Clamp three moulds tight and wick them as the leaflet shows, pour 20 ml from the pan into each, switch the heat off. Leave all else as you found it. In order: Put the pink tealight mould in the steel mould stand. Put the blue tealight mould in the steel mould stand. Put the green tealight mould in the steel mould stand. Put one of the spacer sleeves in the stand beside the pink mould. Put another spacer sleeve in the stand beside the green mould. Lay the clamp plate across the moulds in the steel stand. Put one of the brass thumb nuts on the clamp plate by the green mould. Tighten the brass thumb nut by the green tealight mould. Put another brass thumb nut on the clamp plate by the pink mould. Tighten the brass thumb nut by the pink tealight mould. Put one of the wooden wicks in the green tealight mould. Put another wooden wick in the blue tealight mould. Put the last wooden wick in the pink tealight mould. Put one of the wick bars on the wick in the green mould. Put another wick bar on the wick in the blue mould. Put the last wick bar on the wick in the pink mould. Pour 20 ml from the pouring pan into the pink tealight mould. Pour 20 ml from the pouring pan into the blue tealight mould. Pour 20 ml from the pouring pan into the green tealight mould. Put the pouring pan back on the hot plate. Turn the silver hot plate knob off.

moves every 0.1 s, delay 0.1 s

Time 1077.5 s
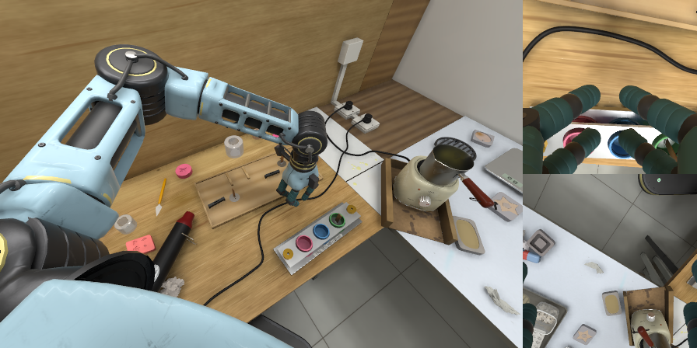C551 R617538240500600500410500544112t519434631i519566631m481566631r481434631e589507173 L522624337501600501581498559012t518514631i519485631m481485631r481515631e452544335 E526551

L421508523499497501500
L425514522
L432519520499498501500
L444520516
L459518511
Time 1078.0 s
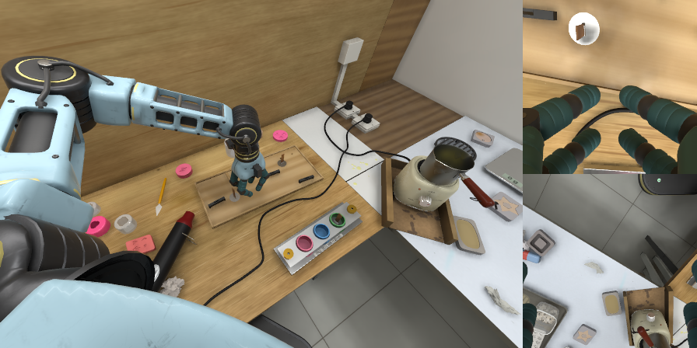C551 R617538240500600500410500544112t519434631i519566631m481566631r481434631e589507173 L489630348501600500579499562012t518514631i519485631m481485631r481515631e420546328 E526551

L474512507500499501500
L487506503
hold
hold
hold
hold
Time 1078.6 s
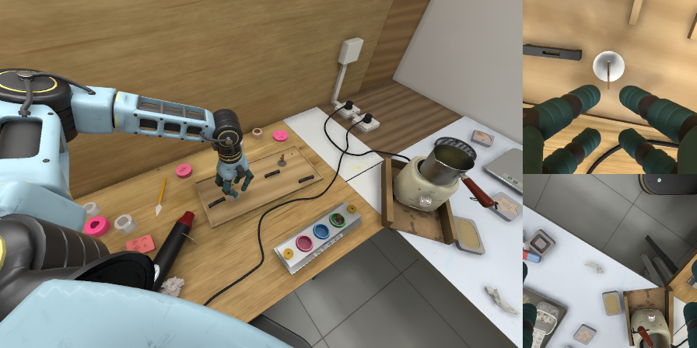C551 R617538240500600500410500544112t519434631i519566631m481566631r481434631e589507173 L483633350500600500578500562012t518514631i519485631m481485631r481515631e416548326 E526551

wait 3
L500500499
hold
hold
L500505499
L499511499500499500500
L499518499
L499521499501498500500
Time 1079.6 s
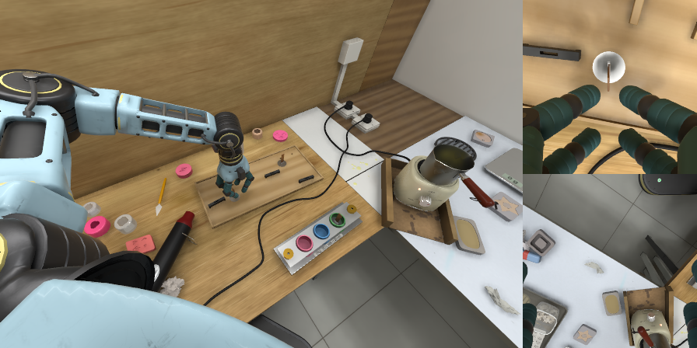C551 R617538240500600500410500544112t519434631i519566631m481566631r481434631e589507173 L483635350500600500578500563012t518514631i519485631m481485631r481515631e417548327 E526551

L499518499
L499512499e505502504
hold
hold
hold
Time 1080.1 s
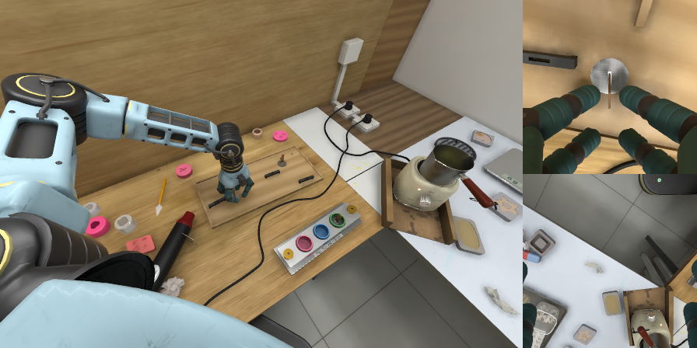C551 R617538240500600500410500544112t519434631i519566631m481566631r481434631e589507173 L483642350500600500577500564012t518514631i519485631m481485631r481515631e419550328 E526551

hold
Lt500495500i500506500m500505500r500495500
hold
Lt500495500m500505500
Lt500495500i500506500m500506500r500495500
Lt500495500i500506500m500505500r500495500
Lt500496500m500505500
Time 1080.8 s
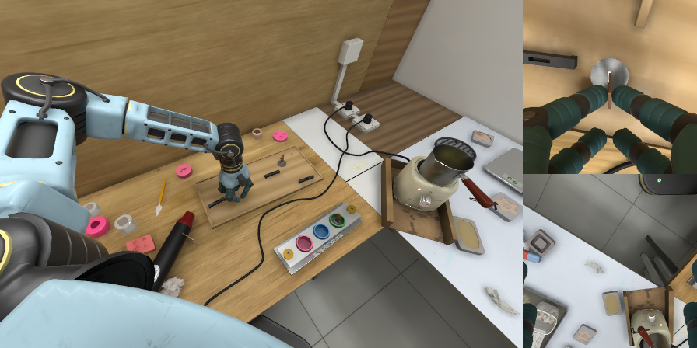C551 R617538240500600500410500544112t519434631i519566631m481566631r481434631e589507173 L483642350500600500577500564001t518508631i519491631m481491631r481510631e419550328 E526551

Lt500498499i500503498m500502499r500499499
Lt500495497i500508495m500507496r500494497
Lt500492496i500513493m500511494r500490495
Lt500491496i500514493m500512494r500488494
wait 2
L500497499
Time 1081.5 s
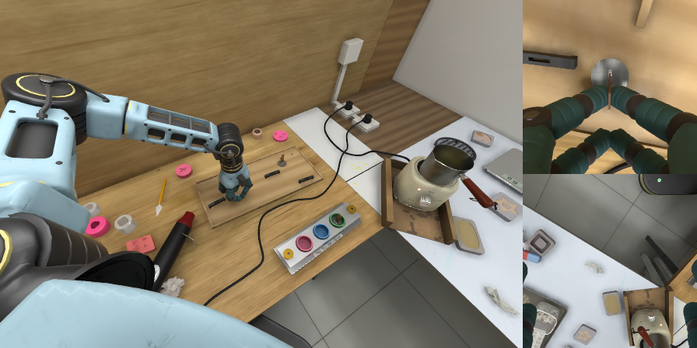C551 R617538240500600500410500544112t519434631i519566631m481566631r481434631e589507173 L483642350500600500577500564000t518506631i519493631m481495630r481506630e419550328 E526551

L500493499
L500483499
L501473499
L507461496500501500500
L515454491
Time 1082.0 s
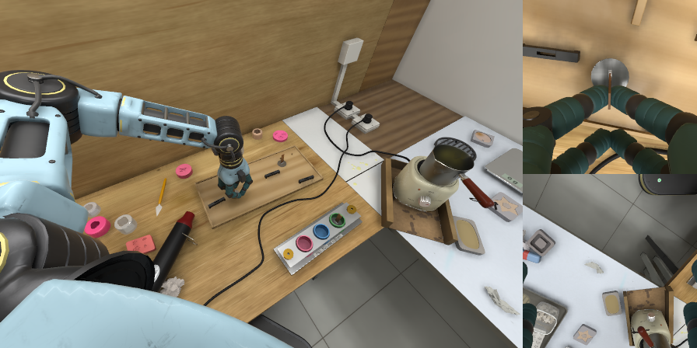C551 R617538240500600500410500544112t519434631i519566631m481566631r481434631e589507173 L483636349500600501577499564000t518506631i519493631m481495630r481506630e417549327 E526551

L530453483499502500500
L544458477499502501500e530481513
L557468470499503501500e545482518
L565478466500504501500e557485519
L570488463500504500500e565491517
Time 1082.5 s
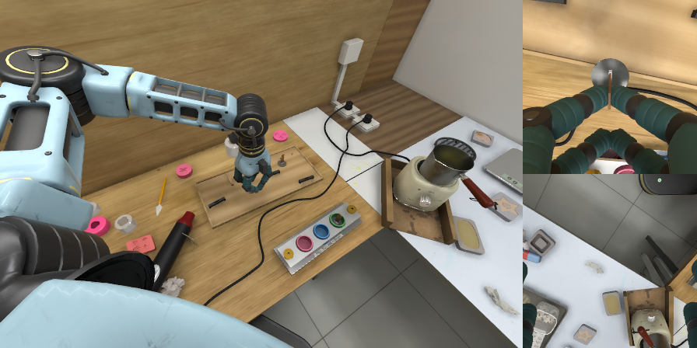C551 R617538240500600500410500544112t519434631i519566631m481566631r481434631e589507173 L500618341500600500579500562000t518506631i519493631m481495630r481506630e425542330 E526551

L571495461500504499500e570495512
L572502461499504499500e572501507
L571508461500504499500e573506501
L567517463500503499500e572511495
L562524466500503499500
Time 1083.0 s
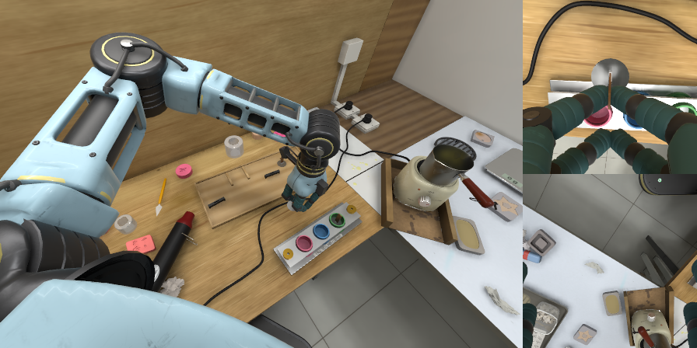C551 R617538240500600500410500544112t519434631i519566631m481566631r481434631e589507173 L530618325499600500582501557000t518506631i519493631m481495630r481506630e454540334 E526551

L549529473
L536530480500502498500
L520526488
L509519494
L502511498
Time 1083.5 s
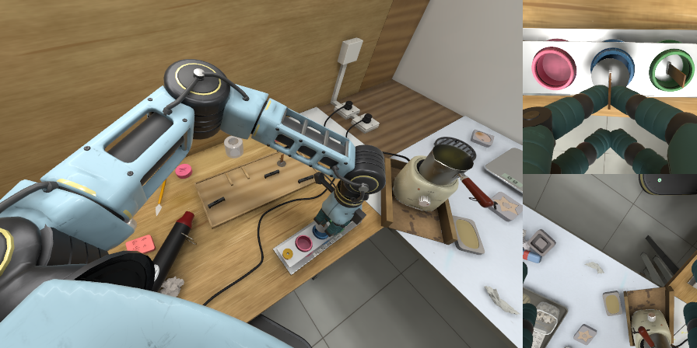C551 R617538240500600500410500544112t519434631i519566631m481566631r481434631e589507173 L547629316499600500584501554000t518506631i519493631m481495630r481506630e476548330 E526551

hold
hold
hold
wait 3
L498499501
hold
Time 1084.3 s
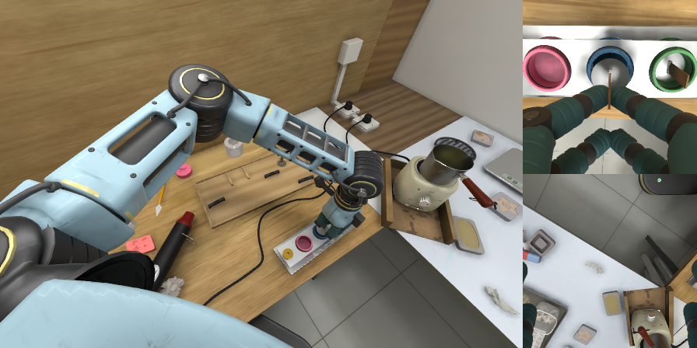C551 R617538240500600500410500544112t519434631i519566631m481566631r481434631e589507173 L547631315500600500584500554000t518506631i519493631m481495630r481506630e477549330 E526551

hold
hold
L499501500500499500500
L499503500499499501500
L499506500499499501500
L499508499
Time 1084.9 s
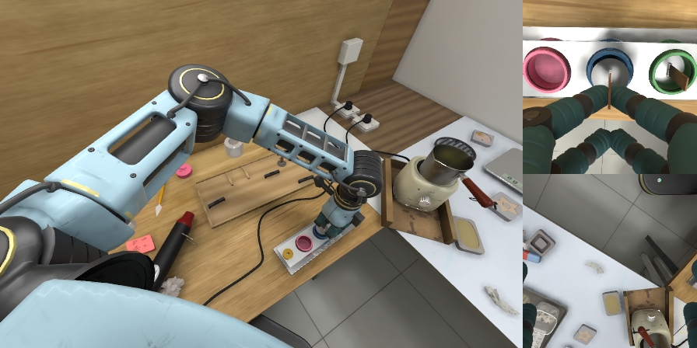C551 R617538240500600500410500544112t519434631i519566631m481566631r481434631e589507173 L547632316500600500584500555000t518506631i519493631m481495630r481506630e477549330 E526551

L499509499
L499510499
L499512500
L499513500
L499512500
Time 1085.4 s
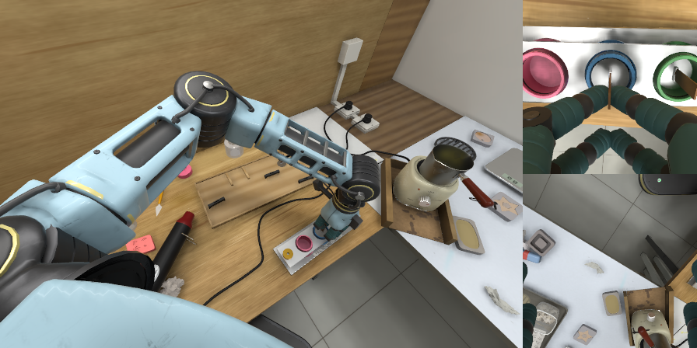C551 R617538240500600500410500544112t519434631i519566631m481566631r481434631e589507173 L547636316499600499583501555000t518506631i519493631m481495630r481506630e478552329 E526551

L499509499
L499505499
hold
hold
L499500500
